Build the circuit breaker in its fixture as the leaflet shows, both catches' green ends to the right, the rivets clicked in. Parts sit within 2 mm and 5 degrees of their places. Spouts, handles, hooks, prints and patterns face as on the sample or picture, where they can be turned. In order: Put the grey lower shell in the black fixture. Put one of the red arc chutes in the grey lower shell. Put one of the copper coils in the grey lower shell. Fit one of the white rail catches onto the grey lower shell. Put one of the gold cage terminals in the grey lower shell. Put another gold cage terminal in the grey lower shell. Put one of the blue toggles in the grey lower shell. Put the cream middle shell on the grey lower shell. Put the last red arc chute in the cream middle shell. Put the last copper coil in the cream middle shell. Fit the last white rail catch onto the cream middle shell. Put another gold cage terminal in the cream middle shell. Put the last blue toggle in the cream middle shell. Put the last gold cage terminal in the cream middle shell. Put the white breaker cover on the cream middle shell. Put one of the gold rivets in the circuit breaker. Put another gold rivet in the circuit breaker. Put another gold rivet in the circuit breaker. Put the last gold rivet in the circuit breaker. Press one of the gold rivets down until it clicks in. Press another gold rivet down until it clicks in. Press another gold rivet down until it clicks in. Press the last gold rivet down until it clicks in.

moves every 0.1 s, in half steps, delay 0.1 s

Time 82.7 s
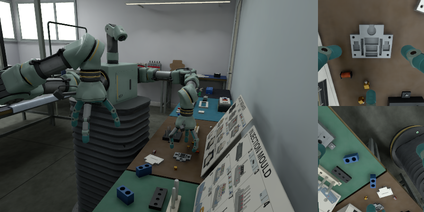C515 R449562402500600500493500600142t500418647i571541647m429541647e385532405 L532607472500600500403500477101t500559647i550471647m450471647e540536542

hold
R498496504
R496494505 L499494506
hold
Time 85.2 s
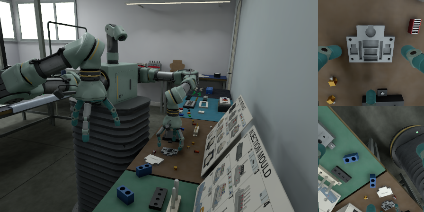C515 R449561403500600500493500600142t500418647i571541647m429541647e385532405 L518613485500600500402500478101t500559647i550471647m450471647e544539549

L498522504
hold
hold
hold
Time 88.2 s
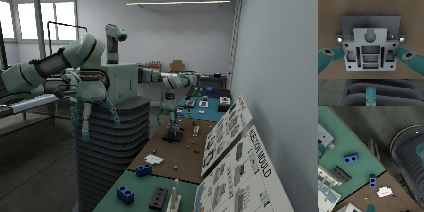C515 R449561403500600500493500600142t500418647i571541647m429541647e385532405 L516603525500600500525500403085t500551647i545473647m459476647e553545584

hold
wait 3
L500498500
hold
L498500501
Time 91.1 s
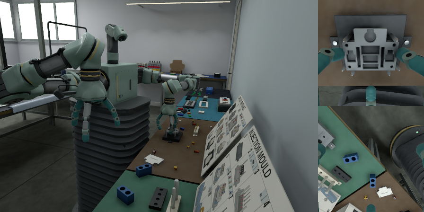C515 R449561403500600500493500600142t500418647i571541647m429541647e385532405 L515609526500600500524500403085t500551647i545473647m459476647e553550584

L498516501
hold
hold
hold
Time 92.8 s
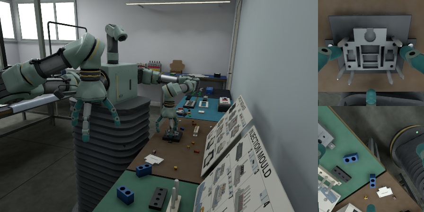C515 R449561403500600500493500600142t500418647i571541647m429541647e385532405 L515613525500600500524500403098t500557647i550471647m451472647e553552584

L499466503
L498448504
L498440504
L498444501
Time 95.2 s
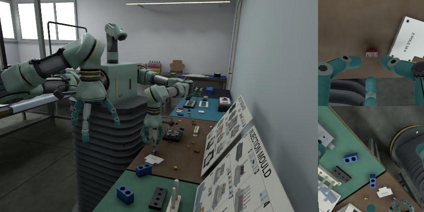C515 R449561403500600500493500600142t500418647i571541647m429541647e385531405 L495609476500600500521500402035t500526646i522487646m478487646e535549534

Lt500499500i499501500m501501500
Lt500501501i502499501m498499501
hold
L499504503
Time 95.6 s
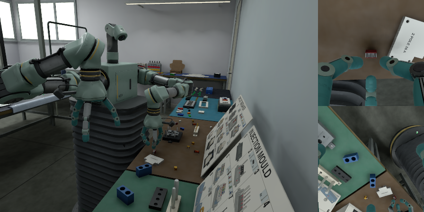C515 R449561403500600500493500600142t500418647i571541647m429541647e385531405 L495609476500600500521500402032t500525646i520488646m480488646e535550534

L498514504
L498524504
L497530502
L497530502
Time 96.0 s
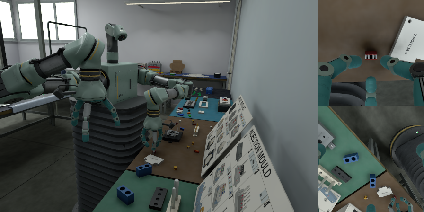C515 R449561403500600500493500600142t500418647i571541647m429541647e385531405 L495612476500600500521500402035t500525647i522487646m478488646e535551534

L497528502
L499520503500502500500
hold
hold
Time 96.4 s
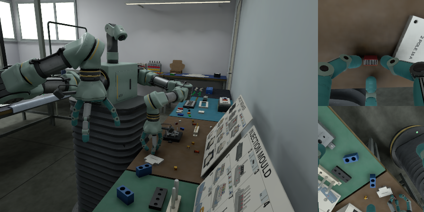C515 R449561403500600500493500600142t500418647i571541647m429541647e385531405 L495616476500600500521500402035t500525647i522487646m478488646e534555534

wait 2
Lt500495500i496502500m504502500
hold
Lt500495500i496502500
Lt500495500i496502500m504502500
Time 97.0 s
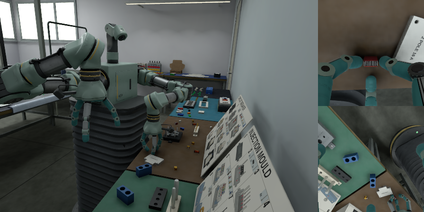C515 R449561403500600500493500600142t500418647i571541647m429541647e385531405 L495617476500600500520500402029t500522647i520489646m480489646e534555534

Lt500496500i496502500m504502500
Lt500498499i499501499m501501499
hold
hold
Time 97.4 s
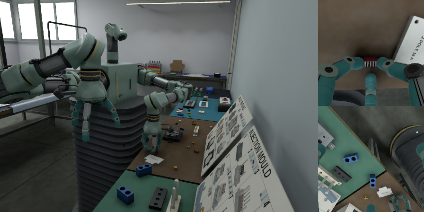C515 R449561403500600500493500600142t500418647i571541647m429541647e385531405 L495617476500600500520500402022t500519647i517489647m484491646e534555534

L499488503i499502499
L499472506
L507448522
L519424547500498500500
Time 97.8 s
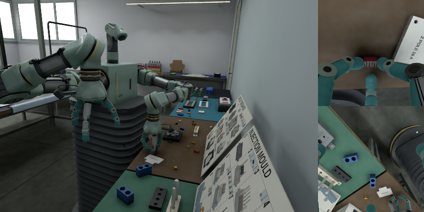C515 R449561403500600500493500600142t500418647i571541647m429541647e385531405 L495616476500600500520500402023t500519646i518489646m483491645e534554534

L537414583
L553420616500496500500
L562436641e570464626
L568456654500496500500e564480647
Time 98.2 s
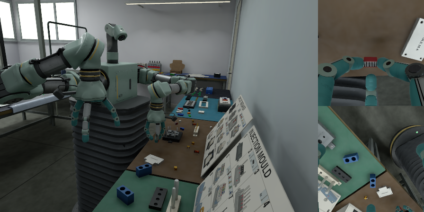C515 R449561403500600500493500600142t500418647i571541647m429541647e385531405 L500604486500600500521500402023t500519646i518489646m483491645e541546543

L569478658
L570494657501496502500
L561518639
L546538608503498501500
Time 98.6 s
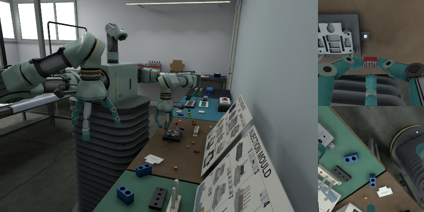C515 R449561403500600500493500600142t500418647i571541647m429541647e385531405 L511598510500600499523499403023t500519646i518489646m483491645e551543568

L528548570
L514552536
L505542516
L500526504
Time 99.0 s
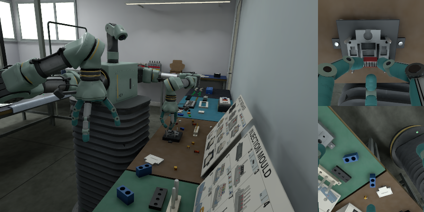C515 R449561403500600500493500600142t500418647i571541647m429541647e385531405 L517605525500600500524500403023t500519646i518489646m483491645e553547584

hold
hold
hold
hold
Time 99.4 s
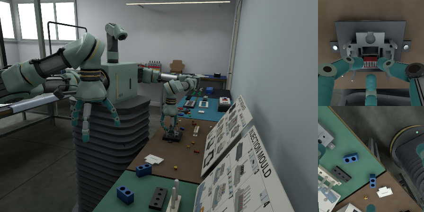C515 R449561403500600500493500600142t500418647i571541647m429541647e385531405 L517609525500600500524500403023t500519646i518489646m483491645e553549585

L499498503500498500500
L498500501
L499502503
L498504501499498498500
L499506503
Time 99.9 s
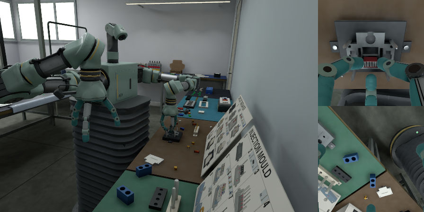C515 R449561403500600500493500600142t500418647i571541647m429541647e385531405 L517609525500600500525500403023t500519646i518489646m483491645e553550585

L499506503
hold
hold
hold
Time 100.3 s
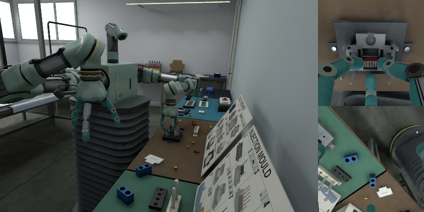C515 R449561403500600500493500600142t500418647i571541647m429541647e385531405 L517611525501600500525500403023t500519646i518489646m483491645e553550585

hold
Lt500499500i499501500
Lt500501500i499500500
Lt500502500i501499500m499499500
Lt500503500i502499500m498499500
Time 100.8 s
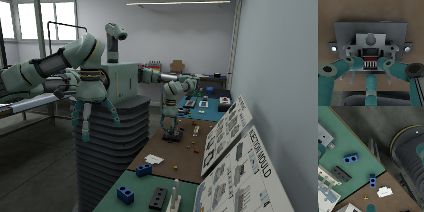C515 R449561403500600500493500600142t500418647i571541647m429541647e385531405 L517611525501600500525500403024t500520647i518489646m483491645e553550585

hold
Lt500502500
L497490502t500502500i501500500m499499501
L497476502m498499501
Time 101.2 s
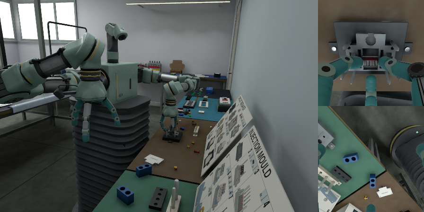C515 R449561403500600500493500600142t500418647i571541647m429541647e385531405 L517611525501600500525500403029t500522647i520488646m482490645e553550585

L498460501
L502448499498502501500
L511448488498514501500
L525456472500534500500
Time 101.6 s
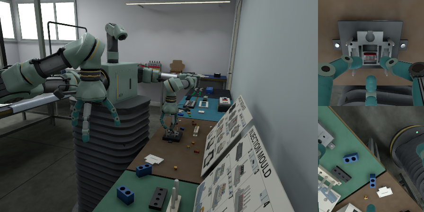C515 R449561403500600500493500600142t500418647i571541647m429541647e385531405 L517605524500600500525500403031t500524647i520488646m480489646e553547585

L544468446500560500500
L562478419500586500500
L578488400500604500500
L588496389500616500500
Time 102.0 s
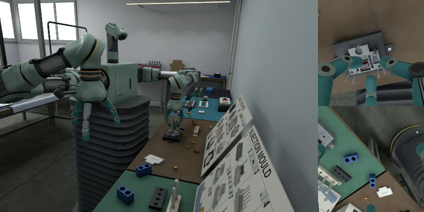C515 R449561403500600500493500600142t500418647i571541647m429541647e385531405 L524600515500600500492500400031t500524647i520488646m480489646e553540581

L593504385500624500500
L594512384497626499500
L589522390497620499500
L579530401497608499500
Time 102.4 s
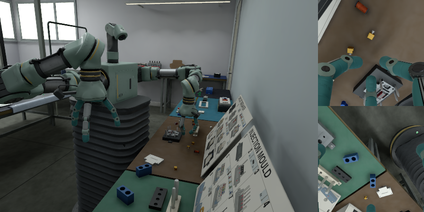C515 R449561403500600500493500600142t500418647i571541647m429541647e385531405 L539601497499600501432500427031t500524647i520488646m480489646e551533567

L563536424497586499500
L541538450499560498500
L523530473499534498500
L510518489499516498500
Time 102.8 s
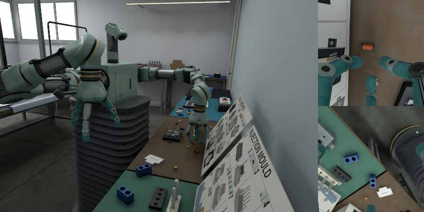C515 R449561403500600500493500600142t500418647i571541647m429541647e385531405 L549607484499600501406499465031t500524647i520488646m480489646e546534554

hold
hold
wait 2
L499508503t500504500i504498500m496497500
L499520503500502500500
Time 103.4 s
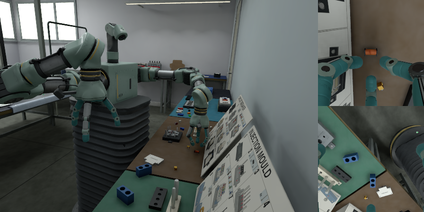C515 R449561403500600500493500600142t500418647i571541647m429541647e385531405 L550609483500600500405500469031t500524647i520488646m480489646e546536552

L499532503
L499536503
L498532501
L497528502
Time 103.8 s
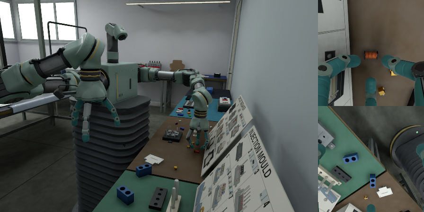C515 R449561403500600500493500600142t500418647i571541647m429541647e385531405 L550613483500600500405500470039t500528647i524486646m476486646e546539552

hold
hold
L499500503
Le498514501
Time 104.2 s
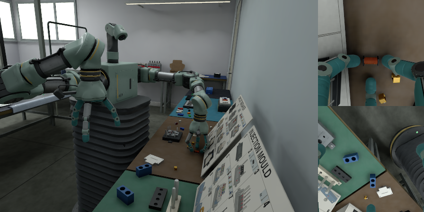C515 R449561403500600500493500600142t500418647i571541647m429541647e385531405 L550617483500600500405500470040t500528647i524486646m476486646e545541551

hold
hold
hold
hold
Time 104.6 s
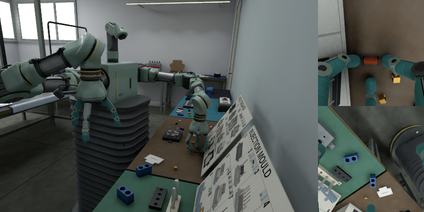C515 R449561403500600500494500600142t500418647i571541647m429541647e385531405 L550617483500600500405500470040t500528647i524486646m476486646e546543552

Lt500495500i496502500m504502500
hold
Lt500495500i496502500m504502500
Lt500495500i496503500m504503500
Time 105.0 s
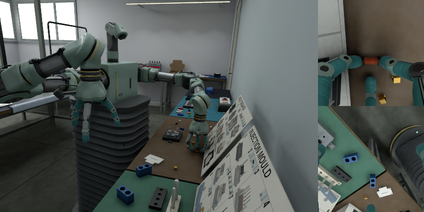C515 R449561403500600500493500600142t500418647i571541647m429541647e385531405 L550617483500600500405500470032t500523647i521488646m479487646e546543552

Lt500496500i496503500m504503500
Lt500499500i499501500m500501500
Lt500499499i499501499m500500499
hold
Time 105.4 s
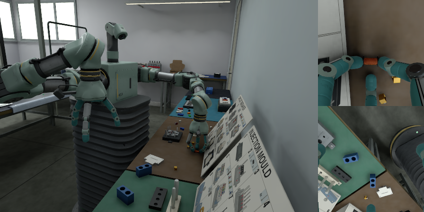C515 R449561403500600500493500600142t500418647i571541647m429541647e385531405 L550617483500600500405500470028t500521647i519488647m482490646e546543552

L498490504500502500500
L498474504
L493452514499514498500
L482430531499532498500
